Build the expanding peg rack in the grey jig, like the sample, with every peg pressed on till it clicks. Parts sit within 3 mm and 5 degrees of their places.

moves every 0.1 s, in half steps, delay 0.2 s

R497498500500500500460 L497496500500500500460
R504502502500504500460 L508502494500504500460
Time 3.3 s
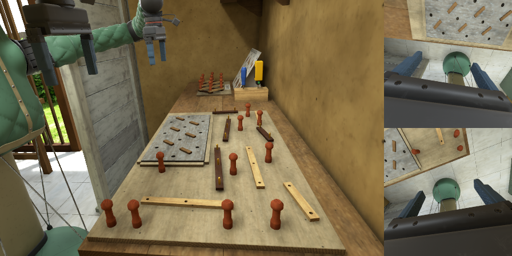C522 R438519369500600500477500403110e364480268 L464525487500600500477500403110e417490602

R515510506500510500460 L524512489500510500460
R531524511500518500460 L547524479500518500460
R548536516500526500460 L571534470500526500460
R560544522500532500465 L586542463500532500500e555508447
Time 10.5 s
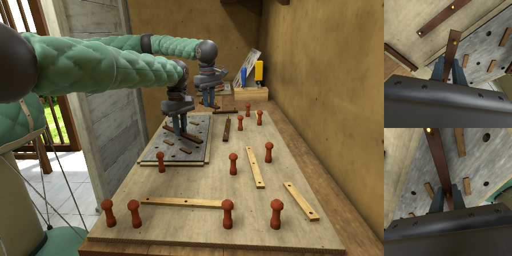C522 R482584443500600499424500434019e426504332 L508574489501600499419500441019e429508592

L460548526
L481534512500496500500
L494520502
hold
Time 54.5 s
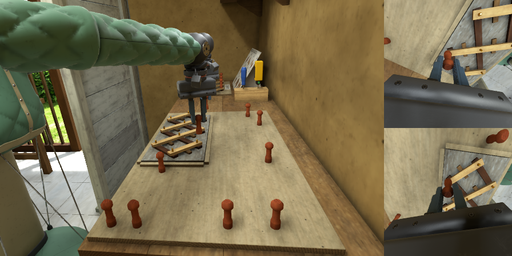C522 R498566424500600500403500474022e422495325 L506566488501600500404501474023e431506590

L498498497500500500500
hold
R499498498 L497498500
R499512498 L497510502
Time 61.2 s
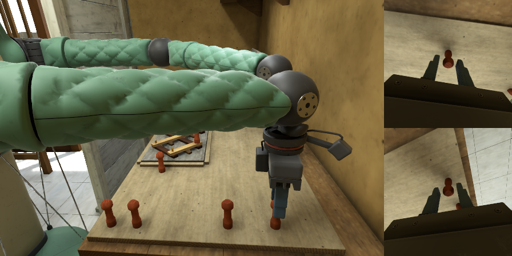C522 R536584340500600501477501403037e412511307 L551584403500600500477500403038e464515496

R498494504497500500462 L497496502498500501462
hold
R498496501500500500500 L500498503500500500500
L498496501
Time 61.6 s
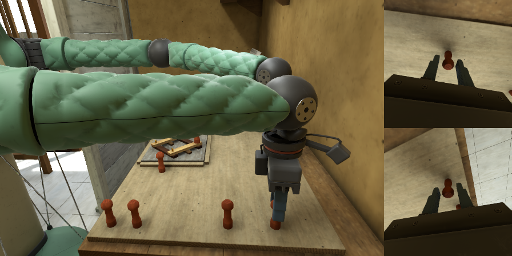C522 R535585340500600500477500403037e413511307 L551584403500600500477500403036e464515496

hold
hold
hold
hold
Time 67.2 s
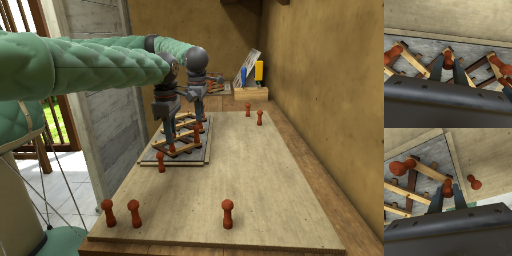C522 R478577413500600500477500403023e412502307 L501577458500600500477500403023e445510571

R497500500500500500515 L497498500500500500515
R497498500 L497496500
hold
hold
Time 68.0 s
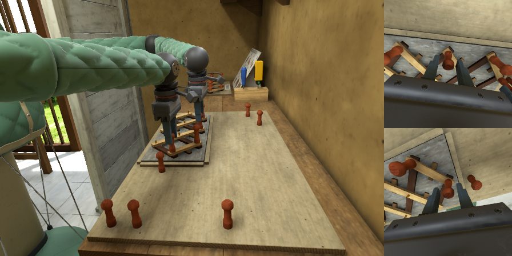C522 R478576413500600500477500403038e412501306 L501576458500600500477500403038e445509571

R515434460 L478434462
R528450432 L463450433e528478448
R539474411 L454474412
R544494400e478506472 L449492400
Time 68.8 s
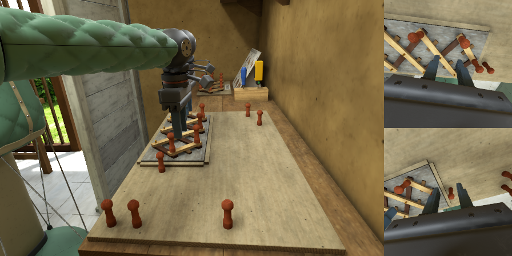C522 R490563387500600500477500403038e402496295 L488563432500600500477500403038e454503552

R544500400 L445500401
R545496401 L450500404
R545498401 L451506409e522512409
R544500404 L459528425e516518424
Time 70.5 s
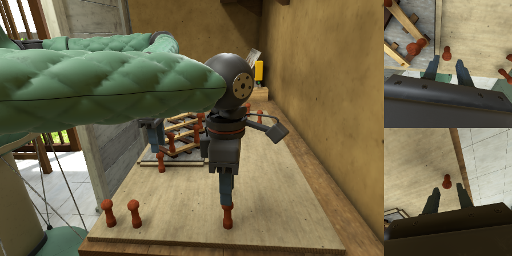C522 R511575341500600500477500403038e396505288 L470575397500600500477500403038e462508523

R499496506 L499498506
hold
hold
R497508502 L497508502
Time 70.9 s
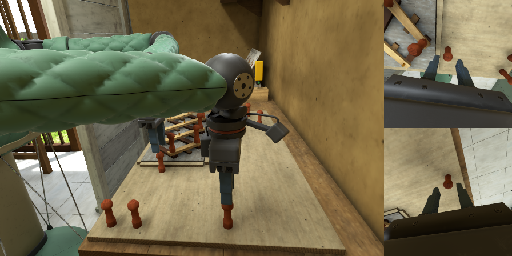C522 R512575342500600500477500403038e397505288 L470575398500600500477500403038e462508523

R497520502 L497520502
R497532502 L498530501
R498536501 L498534501
R498528501 L498530501
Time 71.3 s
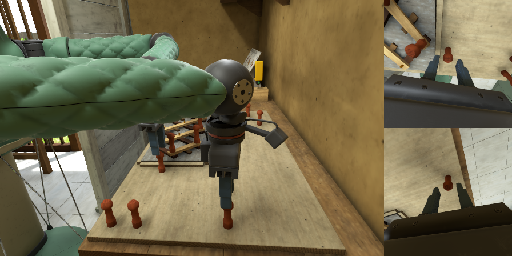C522 R511579342500600500477500403038e397507288 L470579397500600500477500403038e462510523

R500518503 L498520504
hold
R497500502
L498496501
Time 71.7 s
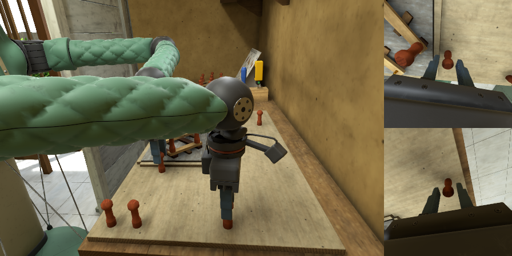C522 R512585342500600500477500403038e397509289 L470584398500600500477500403038e462513523

R498496501500500500462 L498498501500500500462
hold
hold
hold
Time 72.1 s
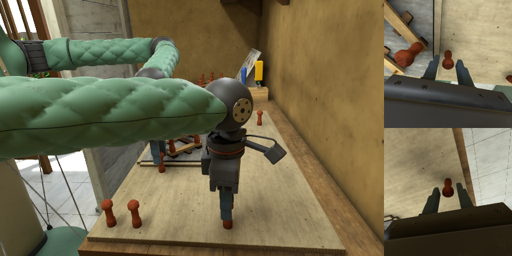C522 R512584342500600500477500403030e397509288 L470584398500600500477500403035e462513523

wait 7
R497496500
hold
hold
R498496504
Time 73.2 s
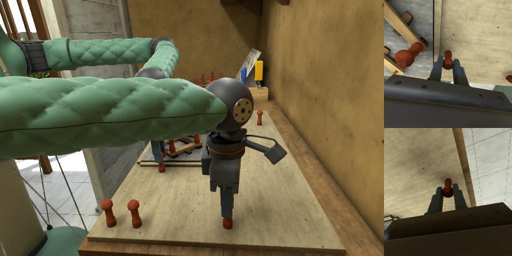C522 R511584341500600500477500403022e397509288 L470584398500600500477500403023e462513523

L498494501
L498478501
R498492501 L498458501
R498476504 L498432504
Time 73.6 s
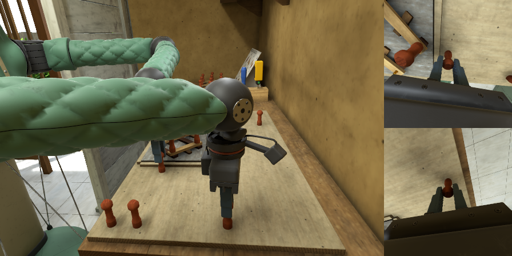C522 R511584342500600500477500403022e397509288 L470584398500600500477500403023e462512523

R496454511 L497412510e499464506
R489434531 L497404528e494458522
R482422555 L498406550e491462540
R474436581 L498434578e485484568
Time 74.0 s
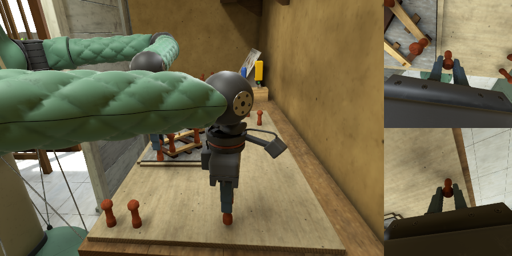C522 R511578343500600500477500403022e397504288 L470569399500600500477500403023e462503526

R474446599 L500454597e479486583
R468474611 L497482609e473500595
R466488613 L498494611e468508596
R467492610e537496544 L497496609e466510593
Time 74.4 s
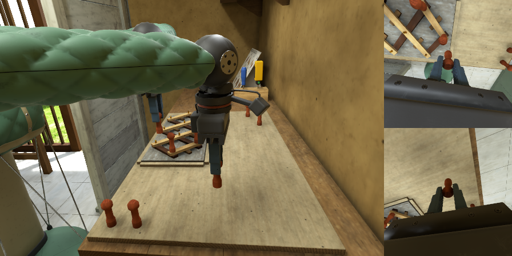C522 R506567360500600500477500403022e400500292 L470557415500600500477500403023e457500544

R465496611 L497498609e460512595
R465496614 L497498609e456514596
R465498611 L497498609e452512591
R465498611 L497498609e448512589
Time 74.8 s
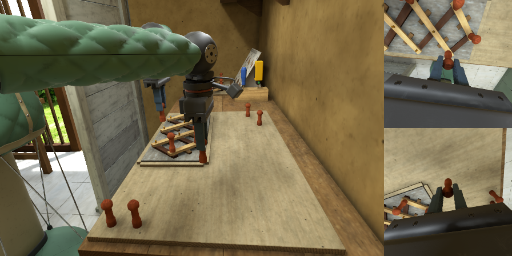C522 R499566383500600500477500403022e406498300 L470557438500600500477500403023e448501565

R464498612 L497498609e444514587
R465496611 L495496608e440512585
R465496611 L495498608e436508581
R465498608 L497500606
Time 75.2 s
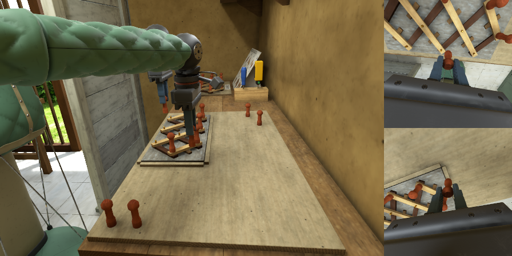C522 R492566407500600500477500403022e414497311 L469557462500600500477500403023e434502586

R467498607 L497504604
R467498604 L496516595500500500500
R469498593 L496530576
R476498570 L499536547
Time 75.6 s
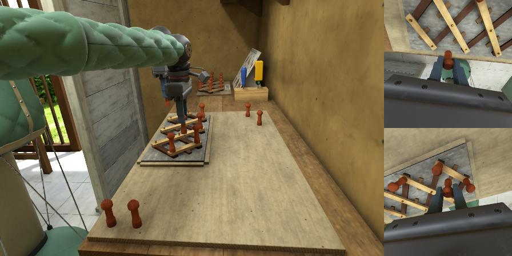C522 R486566430500600500477500403022e421497324 L469558484500600500477500403023e419505602

R485496545 L498532520
R490496520 L497518502
hold
R497496500
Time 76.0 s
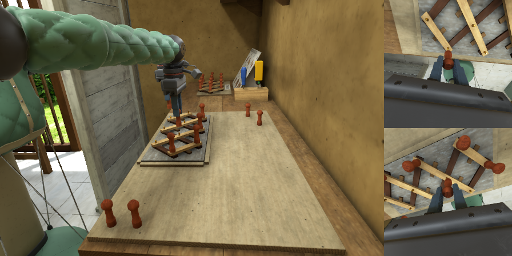C522 R482566444500600500477500403022e425497331 L469566493500600500477500403023e414508607

L497496500
hold
hold
R498498497 L498496497
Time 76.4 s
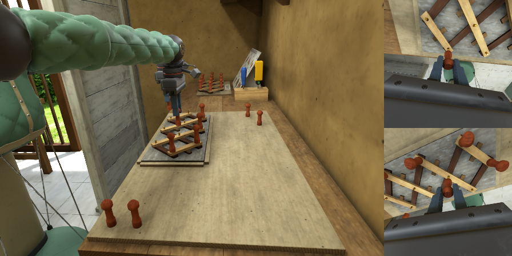C522 R481566445500600500477500403022e425497332 L469566493500600500477500403023e413508607

R498498494 L497496492
hold
hold
hold
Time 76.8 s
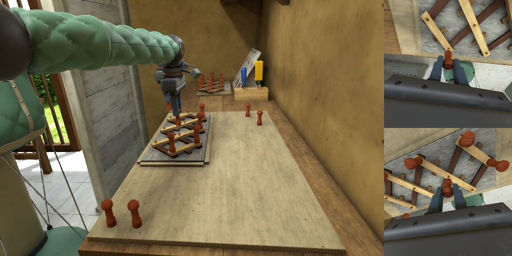C522 R482566444500600500477500403022e425497331 L469566493500600500477500403023e414508606

R497512500 L498512501e505498496
R497526500 L498526501e506504495
R496530498 L500530500
R497526500 L499526498
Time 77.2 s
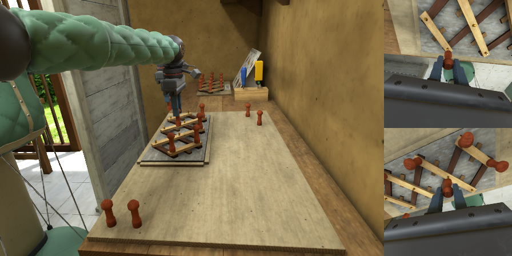C522 R481568444500600500477500403022e425499332 L469568493500600500477500403023e414508607

R496522498 L497520500
R496516498 L497516500
R499514498 L497514500
R499516498 L498516497
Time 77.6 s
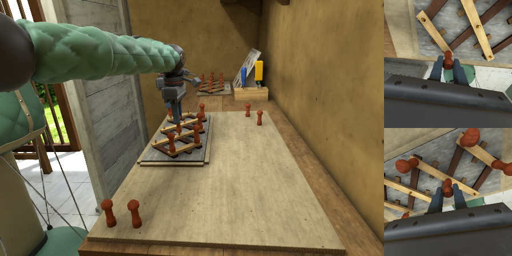C522 R481574444500600500477500403023e425501332 L469574493500600500477500403023e414510607

R499520498 L499518498
R499524498 L499522498
R499522498
L497514500
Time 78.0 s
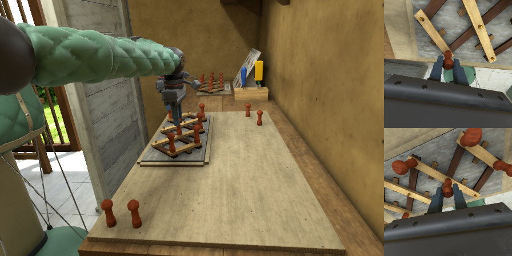C522 R481576444501600500477500403023e426503332 L469576493500600500477500403023e414511606

hold
R497514500
R497512500
R497506500 L497504500
R497498500498500501515 L497498500501500502515
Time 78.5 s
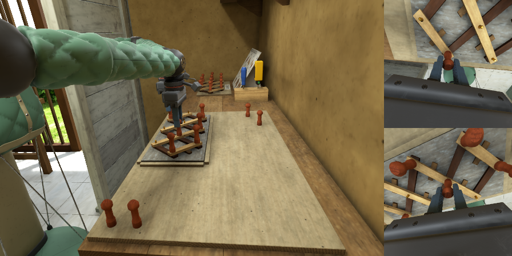C522 R481577444500600500477500403022e426503332 L469577493500600500477500403023e414511606

L497496500
R497496500500500500500
hold
R494490499 L496492498
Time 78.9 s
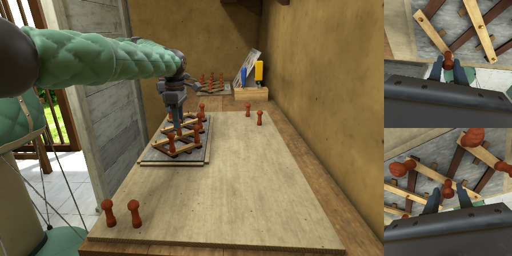C522 R482577444500600499477499403038e426503332 L469577493499600500477500403038e415511606

R496476498 L496476498
R497456492e500480503 L502456499
R492436471 L522438496
R487432444 L545430490
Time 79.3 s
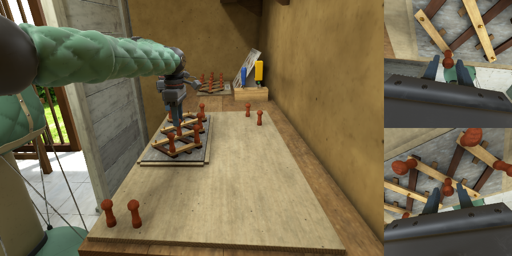C522 R481573444500600500477500403037e425500332 L469573493500600500477500403038e414510606

R483454414 L576452484e545484460
R479480395 L598478479e555490450
R477496383 L611494479e558498444
R476498382 L611498479e557502443
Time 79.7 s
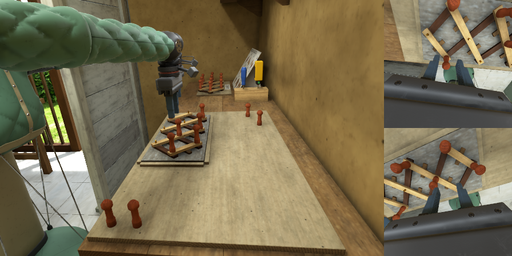C522 R478563428500600500477500403037e418495317 L484563491499600500477500403038e422506600

R474496383 L612498481e559502436
R474496386 L608498482e560500430
R476496384 L608498482
R476496382e435506427 L611496479
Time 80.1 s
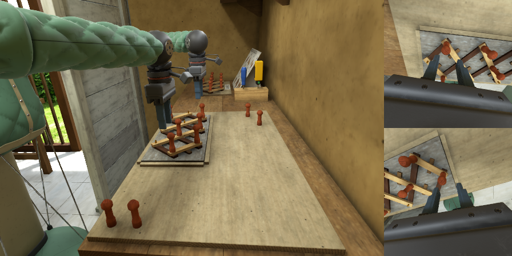C522 R474563404500600500477500403037e405495298 L508563487499600500477500403038e432505589

R474498383 L611498479
R476498384 L609498481
R476496384 L610500482e557508407
R478496385 L610498482e556504400
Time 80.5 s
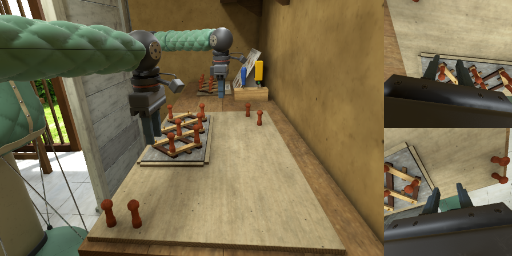C522 R469563379500600500477500403037e389496282 L531563483499600500477500403038e443506574

R477498386 L609498481e556506390
R476504389e434514455 L605506481e554510387
R479526402e445520462 L590528482
R485546426e466526476 L567550488
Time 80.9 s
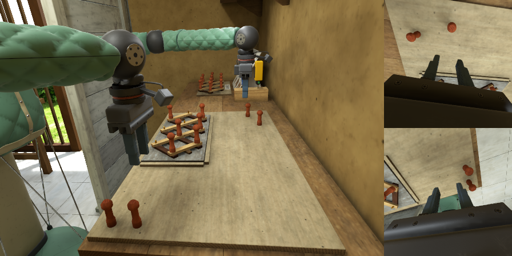C522 R465564355500600500477500403037e372498269 L554564479499600500477500403038e453506555

R488560461e491536492 L533560497
R496544485e507526502 L513548500
R498522501e512512506 L501522504
hold
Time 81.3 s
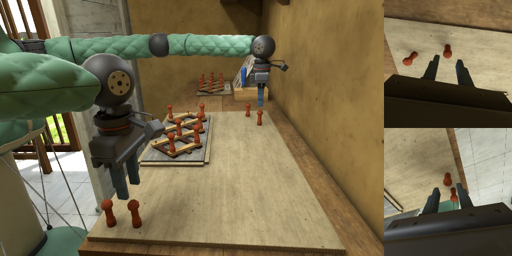C522 R463574345500600500477500403037e366502265 L564574477499600500477500403038e457509546

hold
hold
hold
hold
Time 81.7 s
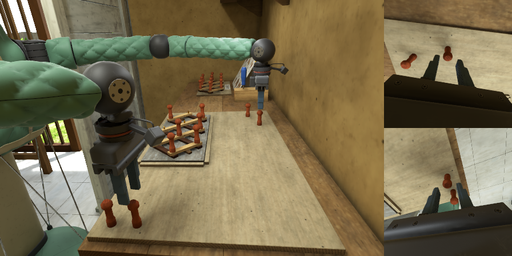C522 R463575345500600500477500403037e366502265 L564575477500600500477500403038e457510546

R500498503 L498500501
L498498504
hold
L497496502
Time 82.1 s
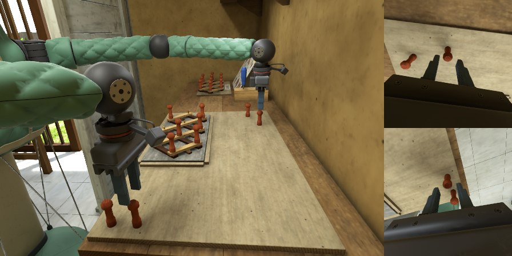C522 R463575345500600500477500403037e366502265 L564576477500600500477500403038e457510546

hold
R498498501
R498504501 L497504500
R498514501 L497514500
R498526501 L497526500
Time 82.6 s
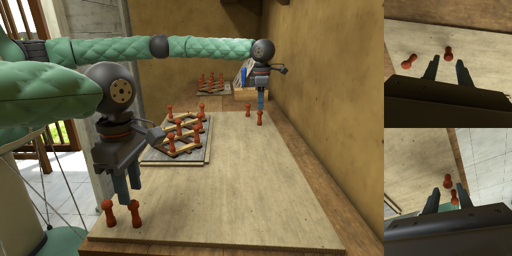C522 R463575345500600500477500403037e366503265 L564576477500600500477500403038e456511546

R498536501 L497534500
R498534501 L497532500
R498524501 L497522500
R498512501 L496512501
